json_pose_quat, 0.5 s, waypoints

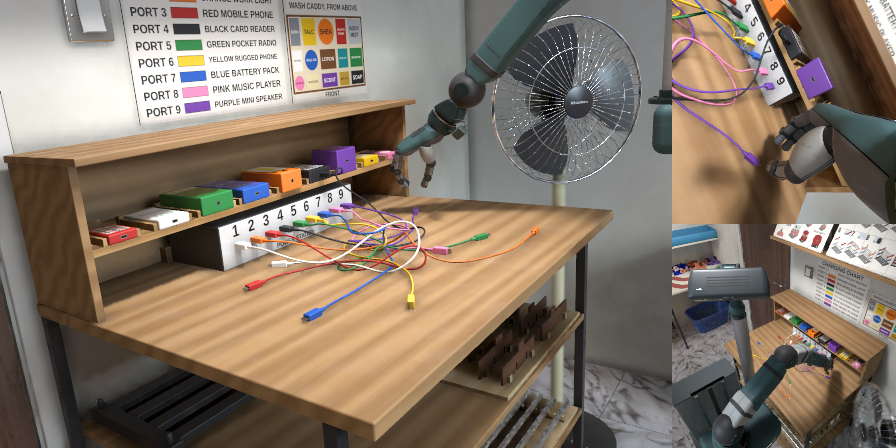R -12 699 856, 20 13 -97, -37 93 5, 26, tips 15 26 124, 24 67 125, 7 67 125. Base. Camera -1165 11 1117, 75 61 -25, 61 -79 -8
{"arm": {"position": [-0.012, 0.699, 0.856], "rotation": [0.110, -0.185, 0.975, 0.048], "gripper": 0.026, "thumb": [0.015, 0.026, 0.124], "index": [0.024, 0.067, 0.125], "middle": [0.007, 0.067, 0.125]}, "base": [0.000, 0.000, 0.000]}

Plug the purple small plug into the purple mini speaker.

{"arm": {"position": [-0.002, 0.702, 0.846], "rotation": [0.028, -0.072, 0.997, 0.021], "middle": [0.006, 0.067, 0.125]}}
